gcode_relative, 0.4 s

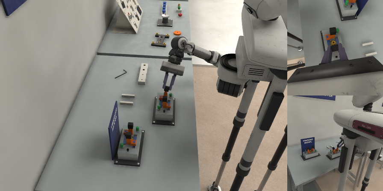R 518 -75 127, 13 64 -75, 97 6 23, 21. Base. Camera 420 970 952, 16 -75 -64, -98 -20 0

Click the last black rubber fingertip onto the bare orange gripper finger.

G91 G1 X1.8 Y2.6 Z-0.5 A-2.9 B1.4 C0.0 S0.0
